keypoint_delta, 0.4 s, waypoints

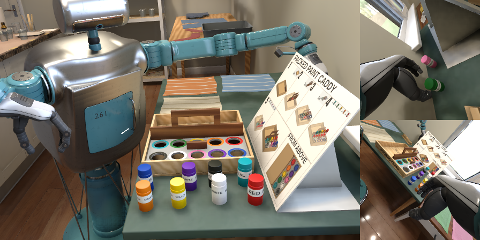R -319 325 603, -2 100 7, 98 0 19, 49, tips 15 15 124, 21 79 125, 4 79 126. L 441 417 1027, 13 99 5, -31 0 95, 57, tips 15 -11 124, 21 -82 126, 4 -83 125. Base. Camera 518, -3 42 90, 100 7 0

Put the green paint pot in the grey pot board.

R500500500504500501495500499t500500500i500500500m500500500 L500505500501499495498499504t500498500i500501500m500502500 B500500500
